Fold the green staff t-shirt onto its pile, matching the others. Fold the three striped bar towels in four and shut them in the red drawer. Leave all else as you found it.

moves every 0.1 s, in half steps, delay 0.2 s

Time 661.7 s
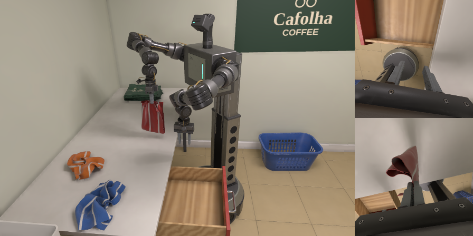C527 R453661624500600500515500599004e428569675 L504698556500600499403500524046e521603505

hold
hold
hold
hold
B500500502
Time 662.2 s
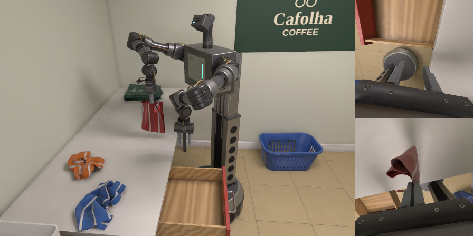C527 R453661624500600500515500599004e428569675 L504698556500600499403500524046e521603505

B500500508
B500500518
B500500531
R502498496 L503500498 B500500542
R502498496500498500500 B500500551
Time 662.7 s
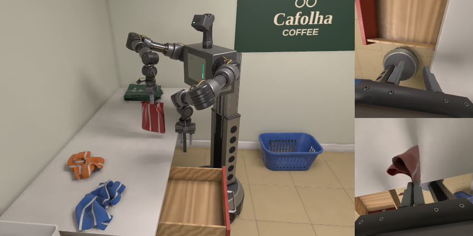C527 R455661618500600500508500600004e427569669 L510698553500600499402501518046e528603503

B500500559
R502500499 B500500567
B500500574
L503500500 B500500579
B500500581
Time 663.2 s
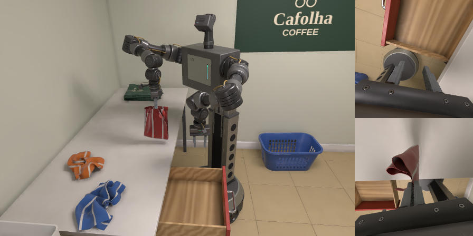C527 R464661597500600499487501599004e426569640 L531698545500600499400500498046e562603501

B500500582
B500500582
B500500581
B500500579
B500500573
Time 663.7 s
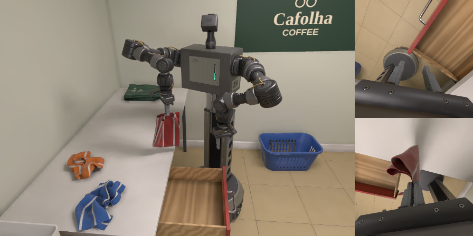C527 R484661572500600500459500591004e436570602 L564698542500600500405500469046e607603509

B500500567
B500500560
B500500551
L497498500 B500500540
B500500530
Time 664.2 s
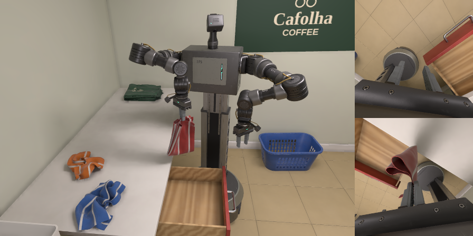C527 R505661557500600500439500579004e451569575 L590699547500600500415500447046e639603524

R497500502 B500500519
L497500500
R496500501 L496500501 B508500501
B521500500
B536500501
